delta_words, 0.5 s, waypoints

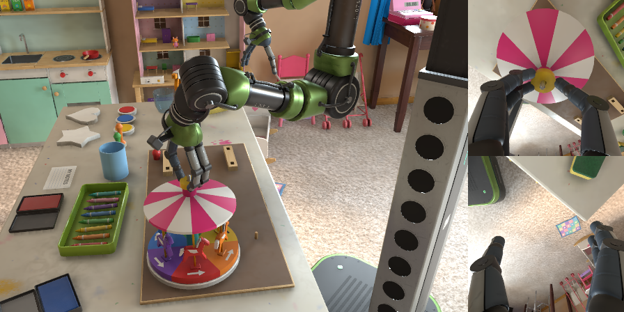R 97 531 1641, -1 100 1, -76 -2 65, 126, tips 0 -75 146, 12 74 147, -12 74 147. L -100 488 760, 2 100 -2, -71 3 70, 28, tips 0 21 145, 12 -24 147, -12 -24 146. Base. Camera 707, 0 50 87, 100 0 0

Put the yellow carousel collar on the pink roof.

R right 0 L up 10 away 2 open 10t500505500i500495500m500495500 B500500500
